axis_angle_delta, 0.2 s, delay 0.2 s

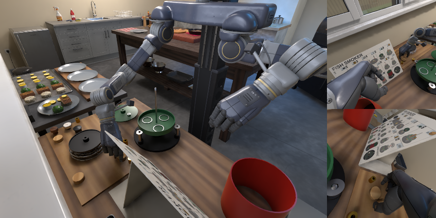R 555 53 46, 0 0 -100, 34 94 0, 35, tips 15 12 124, 15 81 125, 6 44 74, -10 41 66, -21 39 59. L 371 350 280, -8 -37 -93, -98 21 0, 9, tips 15 -30 124, 15 -64 126, 6 -44 74, -10 -40 66, -21 -39 60. Base. Camera 741 526 582, -56 -61 -56, -74 67 0

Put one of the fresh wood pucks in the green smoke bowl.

right position: -0.5 0.0 -1.8; rotation: -0.09 -0.97 -0.22 0.1; gripper: 2.6; thumb: 0.0 0.7 0.0; index: 0.0 -0.7 0.0; middle: -0.1 0.0 0.0; ring: 0.0 -0.1 0.0; little: 0.0 0.0 0.0
left position: 0.0 0.0 0.0; rotation: 0.09 0.14 -0.99 0.1; thumb: 0.0 0.0 0.0; index: 0.0 0.0 0.0; middle: 0.0 0.1 0.0; ring: 0.0 0.0 0.0; little: 0.0 0.0 -0.1
base: 0.0 0.0 0.0
